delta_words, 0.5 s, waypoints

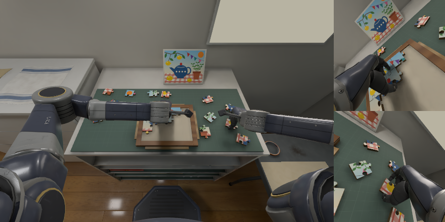R 320 581 347, 1 100 2, 33 -2 94, 28, tips 15 17 124, 15 76 125, 6 43 69, -10 41 61, -22 40 55. L 0 561 370, 0 100 2, -9 2 -100, 32, tips 15 -15 124, 15 -79 126, 6 -44 74, -10 -41 65, -22 -40 59. Base. Head 0 54. Camera 605, 0 81 59, 100 0 0

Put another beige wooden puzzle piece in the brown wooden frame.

R left 32 up 38 near 5 ccw 2 close 15t501504500i500496499m500500500r500500500l500500500 L left 9 up 21 away 24 open 1t500499500i500500500m500500500r500501501l501500500 B500500500
